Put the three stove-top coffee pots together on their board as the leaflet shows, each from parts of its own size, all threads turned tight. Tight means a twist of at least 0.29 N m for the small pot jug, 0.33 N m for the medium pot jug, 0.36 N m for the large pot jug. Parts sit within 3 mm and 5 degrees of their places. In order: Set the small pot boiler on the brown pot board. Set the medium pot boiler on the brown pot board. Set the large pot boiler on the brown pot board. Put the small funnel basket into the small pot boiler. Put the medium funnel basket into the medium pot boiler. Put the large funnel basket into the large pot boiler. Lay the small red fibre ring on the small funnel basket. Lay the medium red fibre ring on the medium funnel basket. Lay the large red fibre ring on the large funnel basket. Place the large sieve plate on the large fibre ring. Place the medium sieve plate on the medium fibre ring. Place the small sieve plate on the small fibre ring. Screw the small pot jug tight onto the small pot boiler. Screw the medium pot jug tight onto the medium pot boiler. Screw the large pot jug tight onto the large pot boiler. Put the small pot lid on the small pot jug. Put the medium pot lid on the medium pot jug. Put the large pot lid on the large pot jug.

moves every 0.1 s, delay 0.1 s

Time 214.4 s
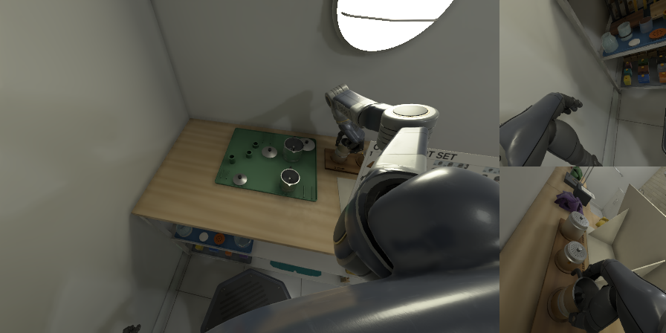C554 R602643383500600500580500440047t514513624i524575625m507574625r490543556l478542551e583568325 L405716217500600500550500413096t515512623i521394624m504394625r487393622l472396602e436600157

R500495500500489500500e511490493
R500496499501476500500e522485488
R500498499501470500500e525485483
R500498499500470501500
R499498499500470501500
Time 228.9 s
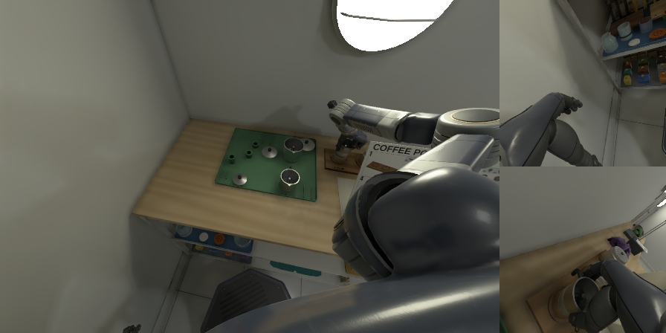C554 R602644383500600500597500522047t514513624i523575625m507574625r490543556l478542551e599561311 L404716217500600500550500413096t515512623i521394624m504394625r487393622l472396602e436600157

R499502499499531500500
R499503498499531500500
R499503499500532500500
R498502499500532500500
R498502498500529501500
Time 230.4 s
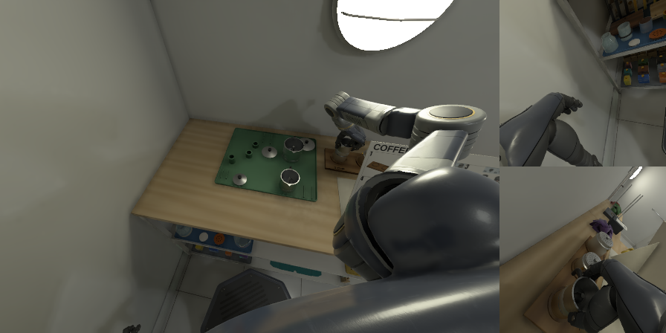C554 R602643383500600500600500496047t516513624i523575625m507574625r490543556l478542551e595561314 L404716217500600500550500413096t515512623i521394624m504394625r487393622l472396602e436600157

R499498499500470500500e516490480
R499499499500473500500
R500502499501483500500
R500505499501496501500t503546485
R500503499500513501500e493504510
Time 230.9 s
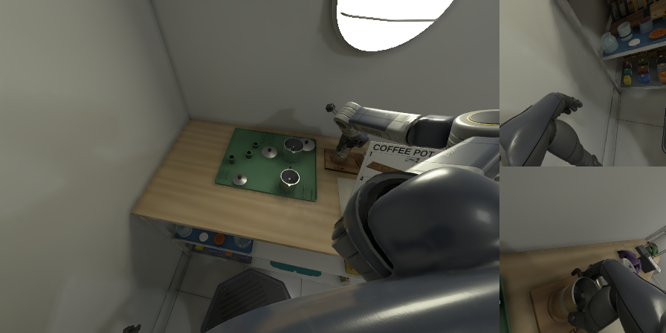C554 R602644383501600500590499544047t516513624i523575625m507574625r490543556l478542551e603558305 L404716217500600500550500413096t515512623i521394624m504394625r487393622l472396602e436600157

R499502499500525500500
R499503499500530500500
R499502499500531500500
R499502499499532500500e479512522
R499503499499532501500
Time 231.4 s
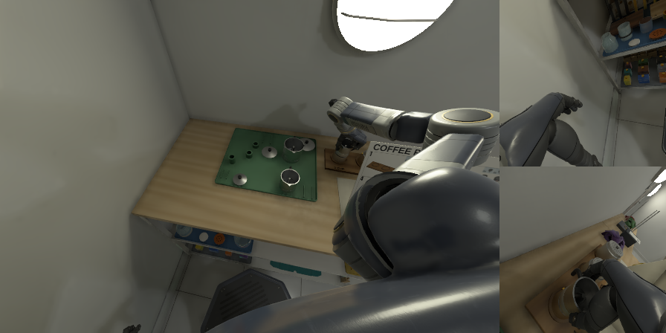C554 R603644383501600500600499505047t514513624i523575625m507574625r490543556l478542551e598562313 L405716217500600500550500413096t515512623i521394624m504394625r487393622l472396602e436600157

R499502499500532500500
R499502499500531500500e476512519
R499503499500531500500
R498502498500530500500
R498498498500519501500t507545486
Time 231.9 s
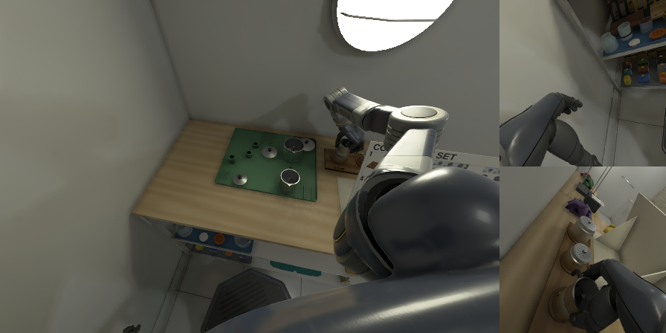C554 R603644383501600500586500449047t513513624i523575625m507574625r490543556l478542551e585568323 L405716217500600500550500413096t515512623i521394624m504394625r487393622l472396602e436600157

R499495499500505501500
R500495499500489500500
R500496499500476500500e521488488
R499497499500471500500e523483484
R499498499500470500500
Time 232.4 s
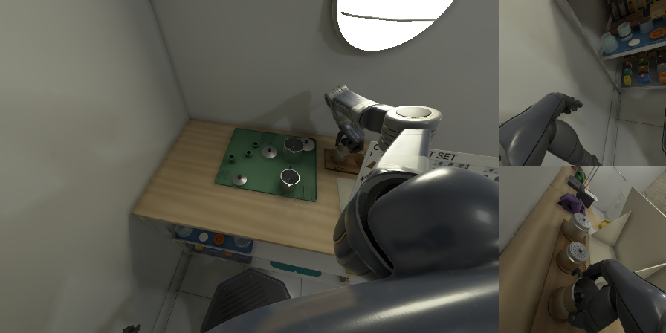C554 R602643383500600499587500452047t516513624i523575625m507574625r490543556l478542551e586567322 L404716217500600500550500413096t515512623i521394624m504394625r487393622l472396602e436600157

R500499499501470500500
R500499499501470501500
R500499499500470501500e519488481
R500499500500470500500
R499498500500470500500
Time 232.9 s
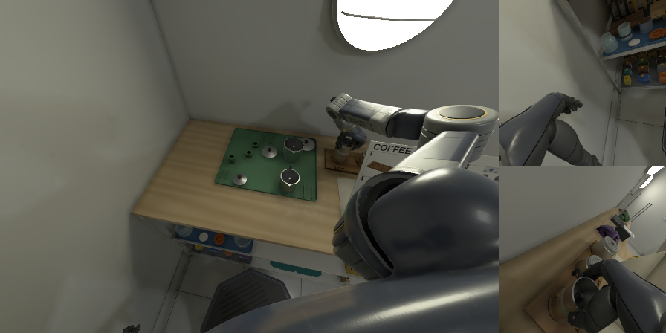C554 R602643383500600500600500507047t516513624i523575625m507574625r490543556l478542551e597560312 L404715217500600500550500413096t515512623i521394624m504394625r487393622l472396602e436600157

R499498499500472500500
R500501499501483500500e508496489
R500505498
hold
R499502499500500501500t503546485
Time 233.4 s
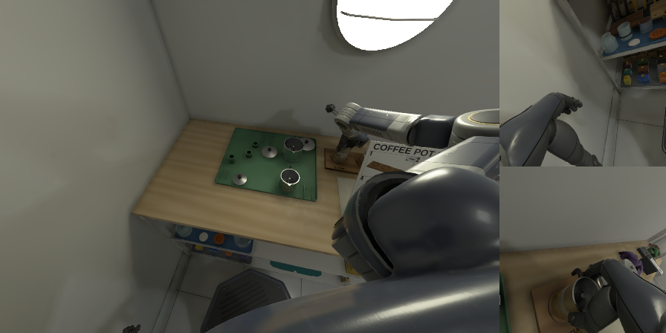C554 R602644383501600500589499545047t516513624i523575625m507574625r490543556l478542551e603557305 L404715217500600500550500413096t515512623i521394624m504394625r487393622l472396602e436600157

hold
hold
R499502499500514500500
R499502499500527500500
R499503498499531500500e483508521
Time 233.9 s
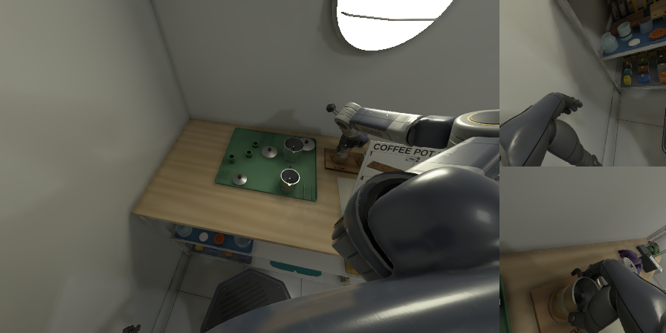C554 R602644383500600500593499538047t515513624i523575625m507574625r490543556l478542551e602558307 L404715217500600500550500413096t515512623i521394624m504394625r487393622l472396602e436600157

R499502498499531500500
R499502498500531500500
R499502498500532500500
R499502498500532501500
R499502499500531501500e476511520
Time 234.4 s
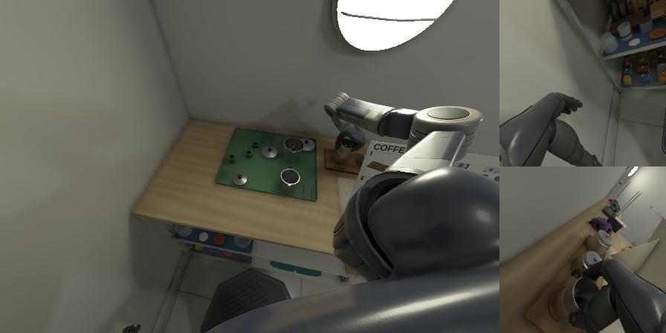C554 R602644383501600500598499482047t514513624i523575625m507574625r490543556l478542551e593564317 L405716217500600500550500413096t515512623i521394624m504394625r487393622l472396602e436600157

R499503498499531500500
R498502498499530500500
R498498498500519500500
R499495499500505500500
R500495499500489501500
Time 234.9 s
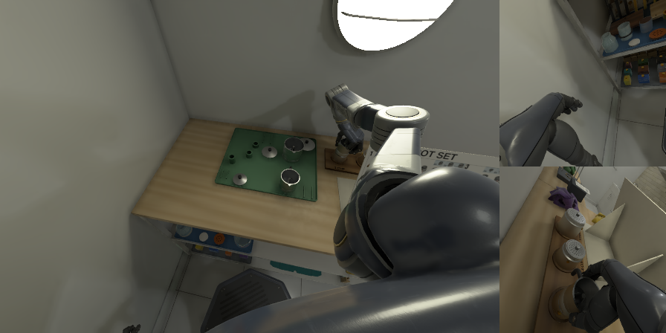C554 R602644383501600500578499437047t514513624i523575625m507574625r490543556l478542551e581570326 L405716217500600500550500413096t515512623i521394624m504394625r487393622l472396602e436600157

R500496498500476501500
R500497498500471500500e524486484
R500498499501470500500
R500499500501470500500
R500499499500470500500e519489483
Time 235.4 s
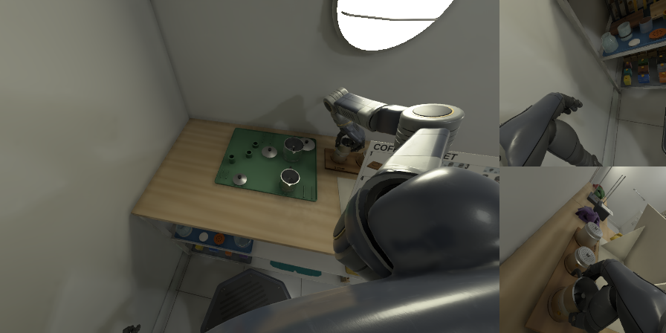C554 R602643383500600500596500473047t514513624i523575625m507574625r490543556l478542551e591564319 L404715217500600500550500413096t515512623i521394624m504394625r487393622l472396602e436600157

R499498499500470500500
R499499499500470500500t506545486
R500499499500470500500e517489478
R500499499500473501500
R499501499501483501500
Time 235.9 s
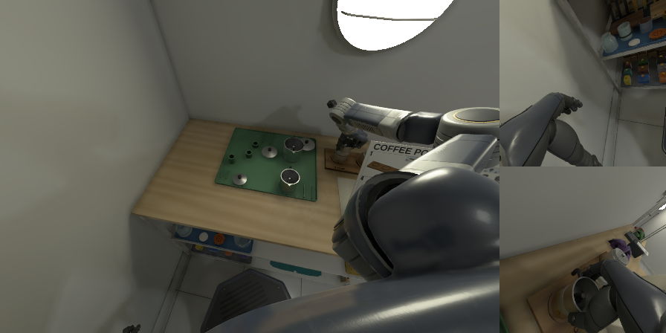C554 R602643383501600499595499531047t516513624i523575625m507574625r490543556l478542551e601559308 L404715217500600500550500413096t515512623i521394624m504394625r487393622l472396602e436600157

R499505499501496500500
R499504499500513500500
R499502499500525501500e487506519
R499503499500530500500
R499502499500531500500t504546486
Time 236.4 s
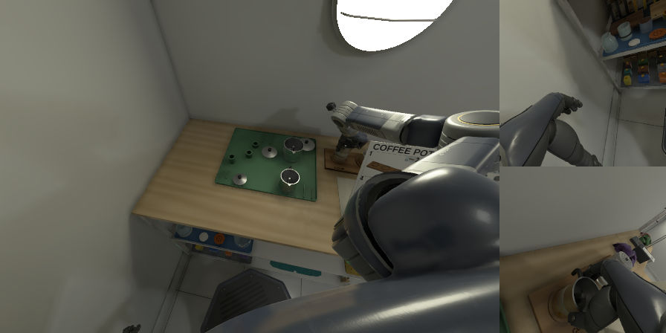C554 R603644383500600500596500527047t516513624i523575625m507574625r490543556l478542551e601559309 L404716217500600500550500413096t515512623i521394624m504394625r487393622l472396602e436600157

R499502499500532500500
R499503499499532500500e477511522
R499503499499532501500
R499502499500531500500
R498503499500531500500
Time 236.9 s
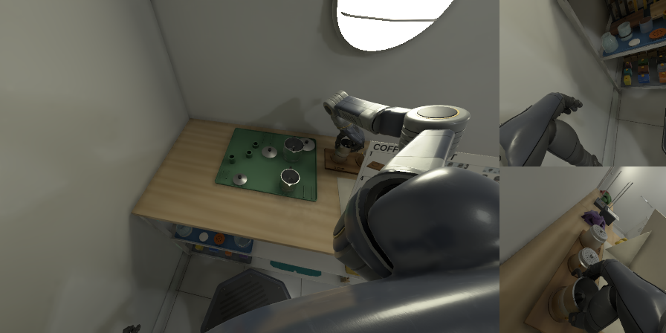C554 R603644383500600500595500470047t514513624i523575625m507574625r490543556l478542551e590565320 L405716217500600500550500413096t515512623i521394624m504394625r487393622l472396602e436600157

R499502499500530500500
R499498499500519500500
R499495499500505500500
R500495499500489501500
R500496499500476501500e522488487
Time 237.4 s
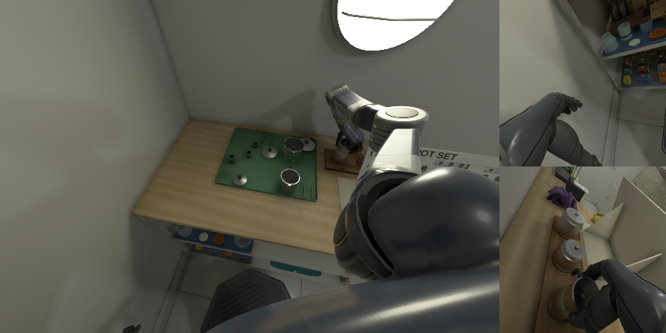C554 R602644382501600500578499437047t515513624i523575625m507574625r490543556l478542551e581570325 L404716217500600500550500413096t515512623i521394624m504394625r487393622l472396602e436600156

R499498499500471500500e523486484
R499498499501470500500
R500498499501470500500
R500499499500470500500e520487481
R500499499500470500500
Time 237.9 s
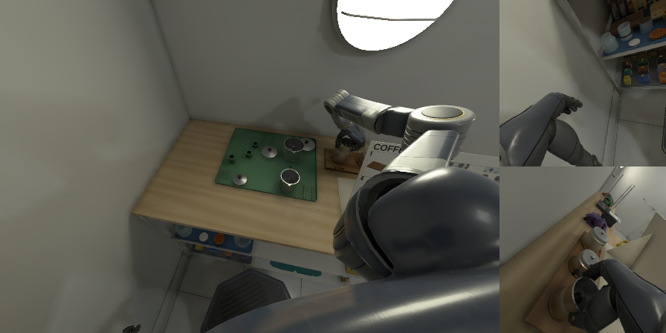C554 R602643383500600500599500485047t516513624i523575625m507574625r490543556l478542551e594563316 L404715217500600500550500413096t515512623i521394624m504394625r487393622l472396602e436600157

R499499499500470500500
R499498499500470501500e517491479
R500499499500473501500
R500502499501483500500
R499505499
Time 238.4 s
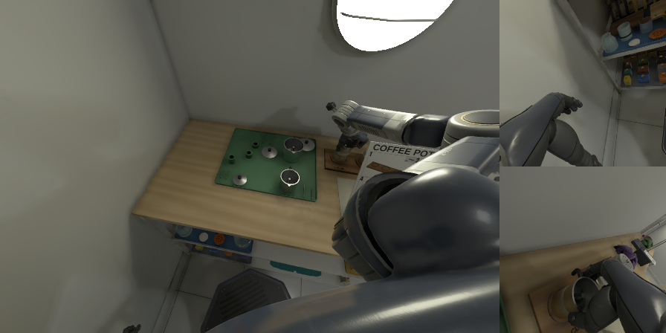C554 R602644383500600499592500540047t516513624i523575625m507574625r490543556l478542551e603559306 L404716217500600500550500413096t515512623i521394624m504394625r487393622l472396602e436600157

R499503499
hold
hold
R499502499500513501500e493503511
R499502499500526501500
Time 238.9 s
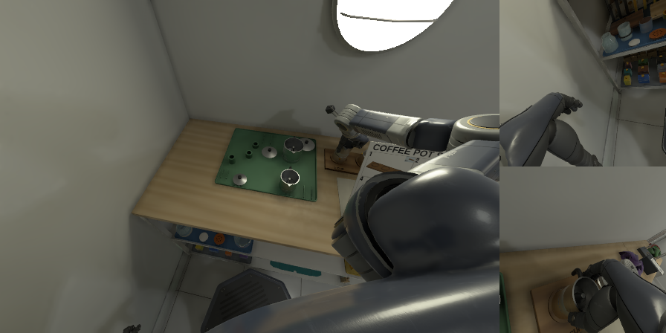C554 R602645383501600500589499545047t516513624i523575625m507574625r490543556l478542551e604559305 L404716217500600500550500413096t515512623i521394624m504394625r487393622l472396602e436600157

R499502499500531500500
R499502499499532500500e480511524
R499502499499532500500
R499502499500532500500
R499503499500532500500
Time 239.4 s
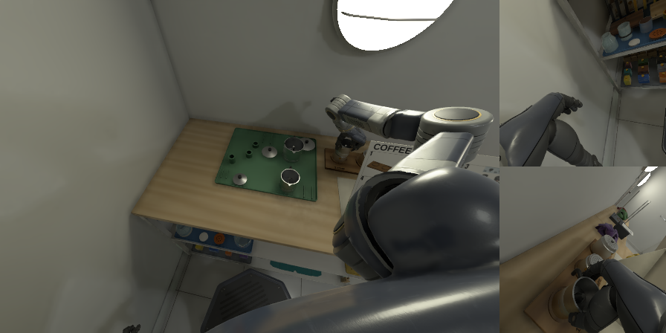C554 R603644383500600500600500493047t515513624i523575625m507574625r490543556l478542551e595563315 L405716217500600500550500413096t515512623i521394624m504394625r487393622l472396602e436600157

R499503499500531500500e475511520
R498503499500531501500
R499502499500530501500
R499498499499519500500
R499495499499505500500
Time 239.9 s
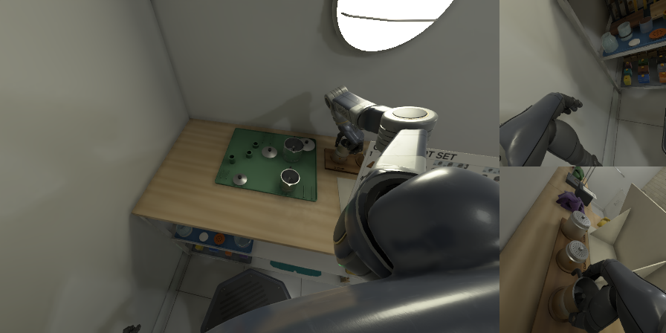C554 R602644383500600500580500441047t514513624i523575625m507574625r490543556l478542551e583570325 L405716217500600500550500413096t515512623i521394624m504394625r487393622l472396602e436600157

R499495499500489500500
R500496499501476500500
R500498498501471500500e525486484
R500498499500470500500
R499498499500470500500
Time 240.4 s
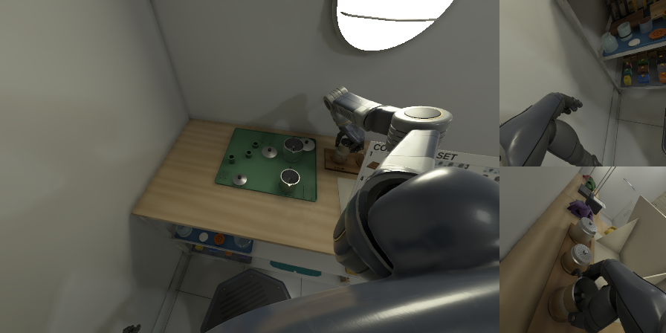C554 R602643383501600500593499462047t516513624i523575625m507574625r490543556l478542551e588566321 L404716217500600500550500413096t515512623i521394624m504394625r487393622l472396602e436600157

R500499499500470501500
R500499499501470501500e520489480
R500498499501470500500
R499498499500470500500e516489480
R499499499500473500500
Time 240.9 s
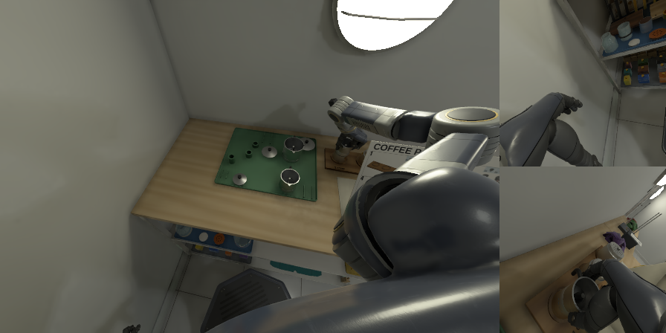C554 R602643383501600500598499519047t516513624i523575625m507574625r490543556l478542551e599560310 L404715217500600500550500413096t515512623i521394624m504394625r487393622l472396602e436600157

R500502499500483500500
R500505499500496501500
R499504499501512501500
R499502499501525500500e486506520
R499502499500531500500
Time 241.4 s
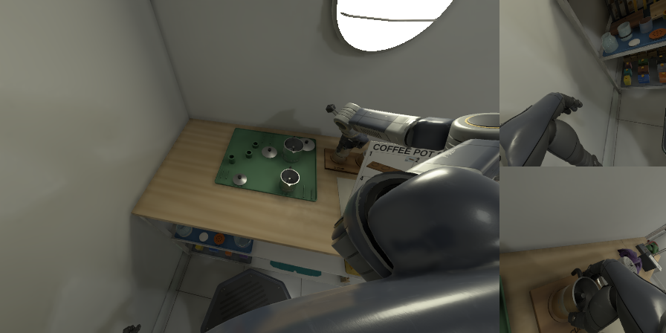C554 R602644383500600500593500538047t515513624i523575625m507574625r490543556l478542551e603560306 L404716217500600500550500413096t515512623i521394624m504394625r487393622l472396602e436600157

R499502500499532500500
R499502499499532500500
R499503499500531500500
R499503499500531500500e477511520
R499503499500532501500
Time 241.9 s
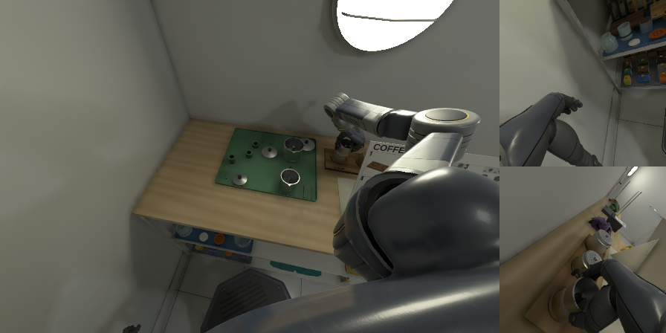C554 R603644383501600500598499482047t514513624i523575625m507574625r490543556l478542551e593565317 L405716217500600500550500413096t515512623i521394624m504394625r487393622l472396602e436600157

R499502499500532500500
R498502498499529500500
R498498498500519500500
R499495498500506500500
R500495499500489501500
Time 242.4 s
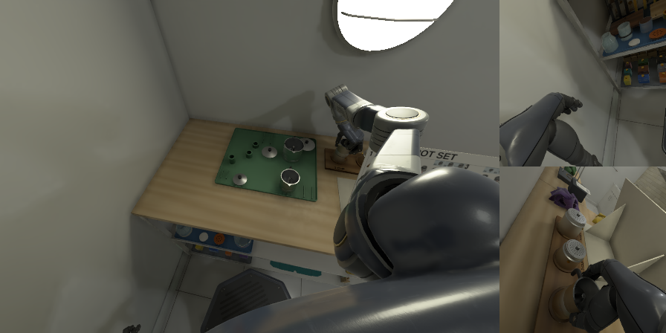C554 R602644383501600500578499437047t514513624i523575625m507574625r490543556l478542551e581570326 L405716217500600500550500413096t515512623i521394624m504394625r487393622l472396602e436600157

R500497499500476500500e522487487
R500498499501471500500
R500498498500470500500
R499498499500470500500
R499498499500470500500e520487481
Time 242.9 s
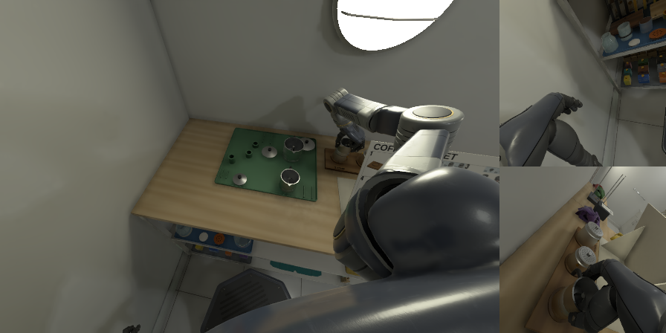C554 R602643383501600500596499473047t515513624i523575625m507574625r490543556l478542551e591565319 L404715217500600500550500413096t515512623i521394624m504394625r487393622l472396602e436600157

R500498499501470501500
R500498499500470501500
R500499500500470500500e516491480
R500499500501473500500
R499502499501483500500
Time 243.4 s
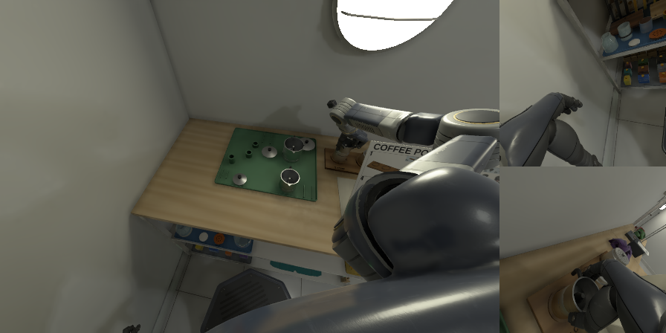C554 R602643383501600499595500531047t515513624i523575625m507574625r490543556l478542551e601559308 L404715217500600500550500414096t515512623i521394624m504394625r487393622l472396602e436600157

R499505499
hold
R499502499
hold
hold
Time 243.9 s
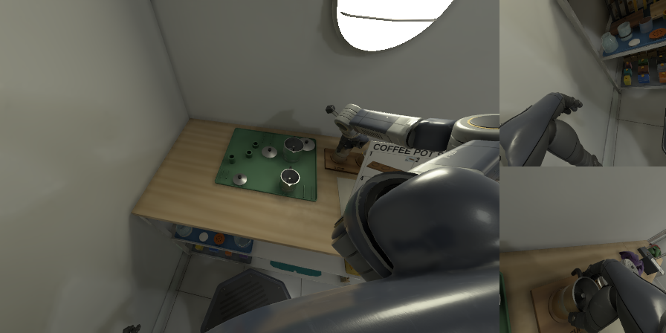C554 R602644383501600500589499545047t515513624i523575625m507574625r490543556l478542551e604559305 L405716217500600500550500413096t515512623i521394624m504394625r487393622l472396602e436600157

R499509499
R499515499500503501500e496507506
R499516499499514501500
R499515499498526501500
R499515498498531501500
R499515498499533501500t507545485i498478494m498478493e479517524
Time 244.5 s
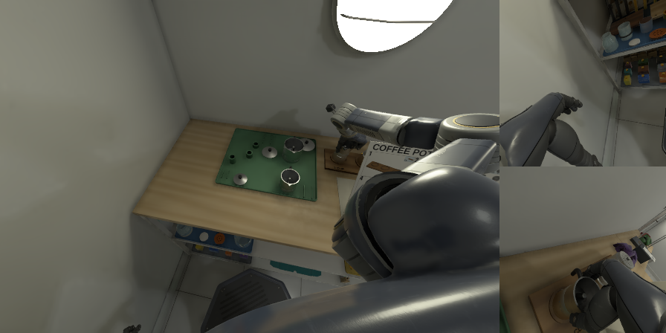C553 R603645385501600501596499527046t512513624i524574625m507574624r490543556l478542551e601562310 L405717218500600501550500413096t515512623i521394624m504394625r487393622l472396602e437601158

R499514497499534501500e477517524
R498514497499534501500e476518521
R497514497499533502500e474518522
R496514497499533502500
R496514498499533502500
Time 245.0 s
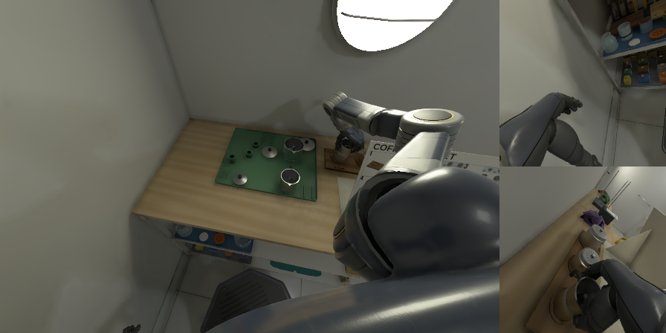C553 R604645384502600501595499469045t507513623i525573625m506575625r490544556l478542551e590567321 L405716218500600500550500413096t515512623i521394624m504394625r487393622l472396602e437600158

R496513498499532502500
R496514498500521502500
hold
hold
R496505498
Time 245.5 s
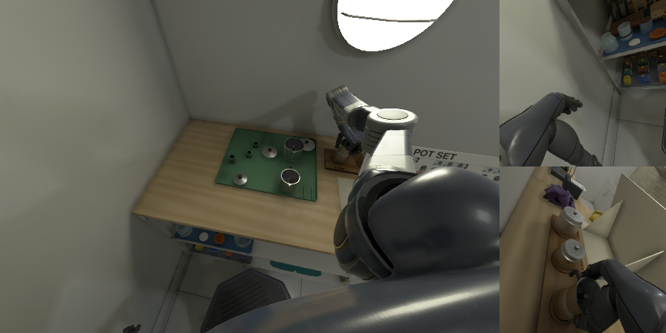C553 R604645384501600500575499434045t506513623i525573625m506575625r489544556l478542551e579572328 L405716218500600500550500413096t515512623i521394624m504394625r487393622l472396602e437600158

R495498499
R497497499t509544486
R498497498500500500500
R499497499500490500500
R499497499501479501500t505545486e522488489
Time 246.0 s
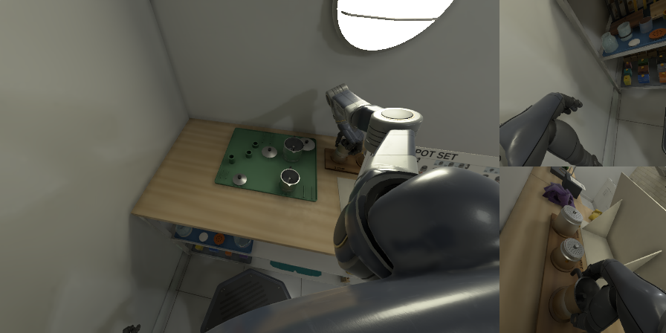C554 R602645382501600499575499434046t511513624i524574625m505574625r490544556l478542551e579571326 L404715217500600500550500413096t515512623i521394624m504394625r487393622l472396602e436600156

R499498499501475501500
R499499498500474501500t504544486
R499499499500474500500
R499499499500474500500
R499498499500474501500e518489484
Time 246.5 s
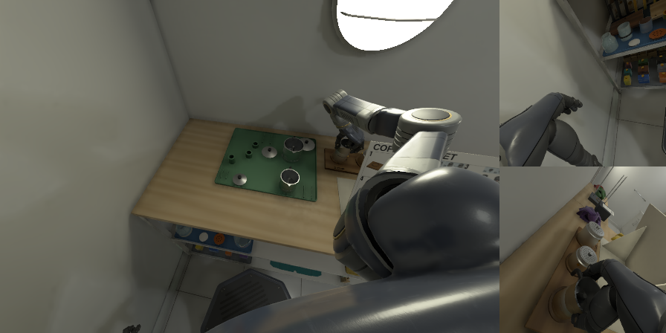C554 R602645383501600500596499473046t510513624i524574625m505575625r490544556l478542551e591566318 L404716217500600500550500413096t515512623i521394624m504394625r487393622l472396602e436600157

R499498499500476501500t504544486
R499498498500485501500
hold
hold
hold
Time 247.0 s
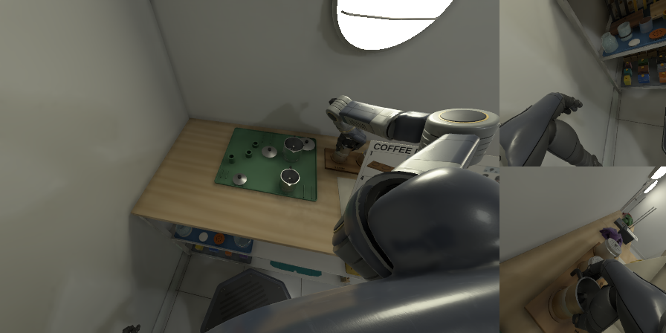C554 R602644383501600500600499507046t508514623i524574625m505575626r490544556l478542551e597562312 L404715217500600500550500413096t515512623i521394624m504394625r487393622l472396602e436600156

R499509498
R499517498500503500500
R499516497500512501500t511544487e490512510
R499516497499522502500e484513515
R498517497499526502500e481516517
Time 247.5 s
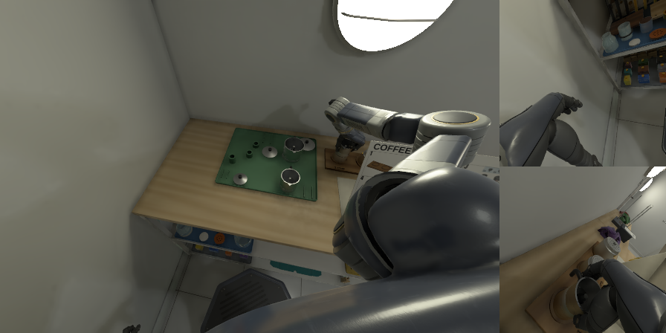C553 R603645384502600501600498500045t506514623i525573625m506575625r489544556l478542551e596564316 L405716218500600501550500413096t515512623i521394624m504394625r487393622l472396602e437600158

R497516498499527502500e479518517
R496516498500528502500e477518518
R496516498500529502500
R496516499500529502500
R496516499500527501500
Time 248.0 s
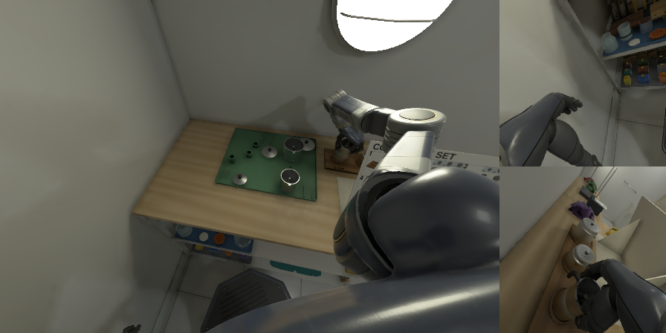C553 R604645384502600500591498459044t503514623i526572625m505574625r489544557l478542551e586569324 L405716218500600501550500413096t515512623i521394624m504394625r487393622l472396602e437600158

R496516499501518501500
hold
R496516500
hold
hold
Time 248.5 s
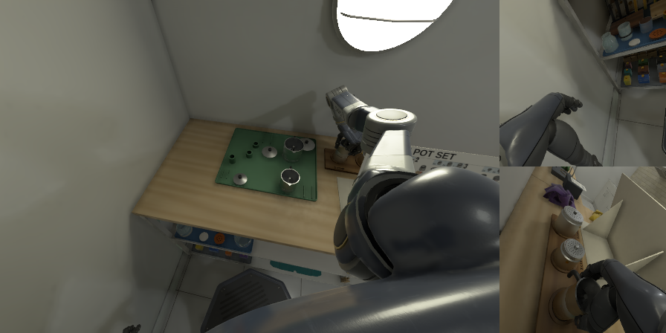C553 R603645384501600499575499434044t504514623i526572625m505574625r489544556l478542551e578573328 L405716218500600501550500413096t515512623i521394624m504394625r487393622l472396602e437600158

R496506500
R496498500
R498496500
R499497499500500500500
R499497499501490500500t508544486
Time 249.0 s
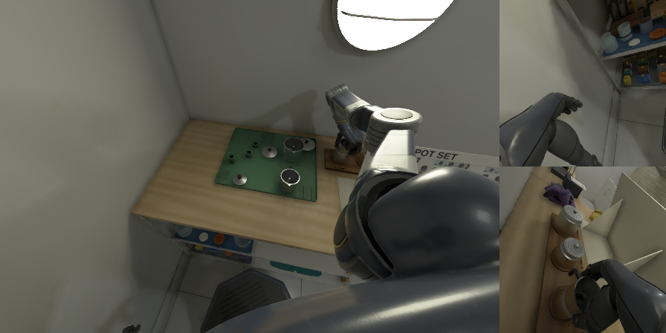C554 R602645382500600499575499434045t508514624i525574625m504574625r489544556l478541551e579572326 L404715217500600500550500413096t515512623i521394624m504394625r487393622l472396602e436600156

R500497499501480500500e521489489
R500498499500475500500
R500499499500474501500t506544486
R500499499500474501500
R500499499500474500500e519490484
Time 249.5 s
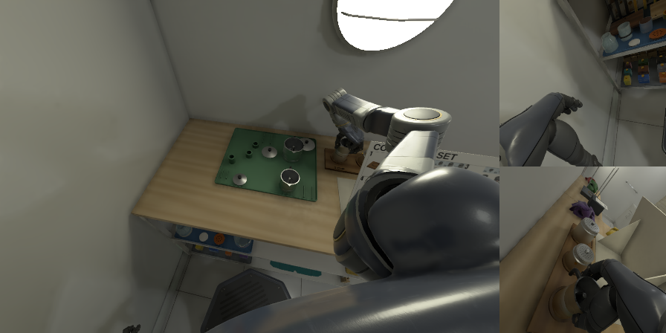C554 R602645383500600499593499464045t508514624i525574625m504574626r489544556l478541551e589567320 L404716217500600500550500413096t515512623i521394624m504394625r487393622l472396602e436600157

R500498499501475500500
R499498498501476500500t506543487m501478491
R499499498500485500500
hold
hold
